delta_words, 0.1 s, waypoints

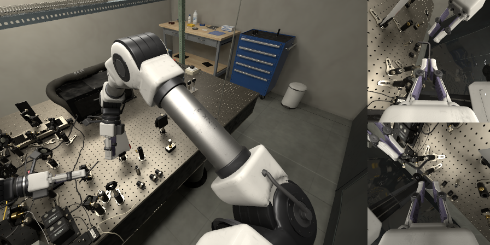R -288 528 400, -12 88 -46, 3 47 88, 18. L -368 532 315, 81 34 48, 51 -81 -29, 4. Camera 1652, 0 67 74, 100 0 0

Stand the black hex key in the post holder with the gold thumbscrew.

R left 16 up 24 near 21 tipnear 8 ccw 11 tipleft 11 open 3 L left 12 up 59 near 35 tipnear 8 ccw 2 tipright 18 close 4
